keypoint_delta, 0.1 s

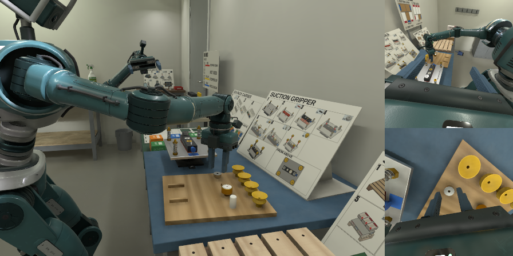R 86 336 770, -1 100 0, 80 1 -60, 38. L -200 36 1119, 30 22 -93, -95 14 -28, 110. Base. Camera 386, 0 26 97, 100 -1 0

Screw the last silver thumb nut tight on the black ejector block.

R499515499502500500502500500 B500500500
